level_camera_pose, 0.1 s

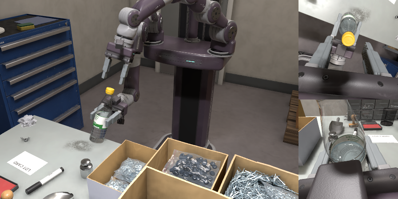R -185 560 904, -46 1 -89, -87 -17 46, 60. L -132 412 948, -29 93 -23, -93 -22 30, 59. Camera 670, 0 47 88, 100 0 0
R454640476454501411413483546060 L467603487471593477407478530059

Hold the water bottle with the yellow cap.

R454640476454501411413483546056 L466607487471593477407478530056
